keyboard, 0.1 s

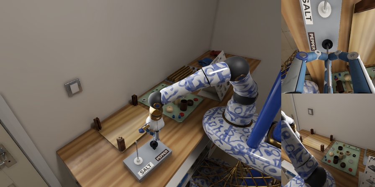R 31 673 586, -5 99 9, -18 -10 98, 1, tips 0 -9 132, 7 4 132, -7 3 132. Base. Camera 812, -3 56 83, 100 6 0

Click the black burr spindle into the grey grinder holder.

> r1 s1 k1 l1 x1
